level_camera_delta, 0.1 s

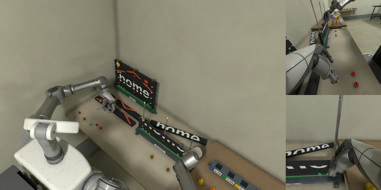R 333 1128 707, -24 87 44, 88 0 47, 6, tips 17 35 122, 18 67 124, 7 47 73, -11 45 65. L -221 1159 1059, -21 89 -41, -91 -3 41, 15, tips 16 -29 123, 17 -73 124, 7 -47 80, -11 -43 71. Base. Camera 1270, 3 68 74, 100 -4 0

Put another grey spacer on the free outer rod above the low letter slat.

R500500500500500500501t500499500i500501500m500500500r500500500 L462511513498525502501t500501500i500500500m500500500r500500500 B500500500
